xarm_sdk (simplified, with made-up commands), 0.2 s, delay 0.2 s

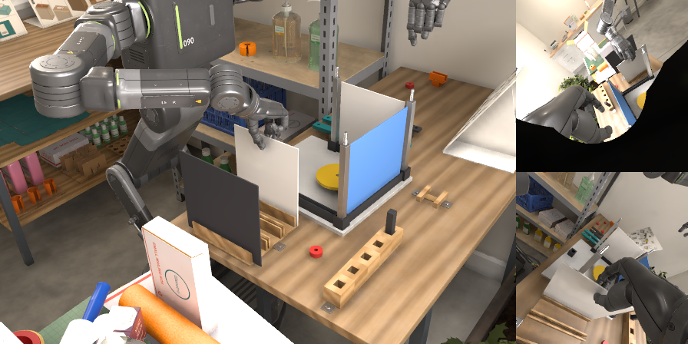R 402 -133 1005, 0 11 -99, 0 99 11, 12, tips 15 34 125, 23 60 126, 6 61 125, -10 40 66, -21 39 60. L 598 173 1194, -1 -1 -100, 3 100 -1, 18, tips 15 -24 124, 15 -70 126, 6 -44 75, -10 -41 66, -21 -40 59. Base. Camera 1095 -928 1629, -56 61 -56, 76 65 -5
right.set_servo_cartesian([401.7, -133.4, 1005.4, 173.9, 0.2, 179.9])
right.set_gripper_position(104)
right.move_thumb(14.9, 33.9, 124.8)
right.move_index(23.3, 60.0, 125.5)
right.move_middle(6.1, 61.3, 125.0)
right.move_ring(-9.8, 40.2, 66.0)
right.move_little(-21.1, 38.7, 59.7)
left.set_servo_cartesian([598.0, 173.3, 1193.5, -179.5, -0.4, 178.3])
left.set_gripper_position(161)
left.move_thumb(15.1, -23.7, 124.1)
left.move_index(15.4, -69.8, 125.5)
left.move_middle(6.3, -43.8, 74.5)
left.move_ring(-10.1, -40.7, 66.1)
left.move_little(-21.3, -39.5, 59.4)
base.move(0.0, 0.0, 0.0)

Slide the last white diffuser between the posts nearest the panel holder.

right.set_servo_cartesian([401.9, -133.3, 1003.6, 173.9, 0.2, 179.9])
right.set_gripper_position(0)
right.move_thumb(14.9, 43.0, 124.9)
right.move_index(23.4, 50.8, 125.7)
right.move_middle(6.0, 54.3, 125.7)
right.move_ring(-9.9, 40.2, 65.8)
right.move_little(-21.3, 39.2, 59.3)
left.set_servo_cartesian([598.3, 173.5, 1193.4, -179.5, -0.4, 178.3])
left.set_gripper_position(160)
left.move_thumb(15.2, -23.6, 124.1)
left.move_index(15.3, -69.9, 125.5)
left.move_middle(6.1, -43.0, 73.9)
left.move_ring(-10.2, -40.8, 65.9)
left.move_little(-21.0, -39.6, 59.4)
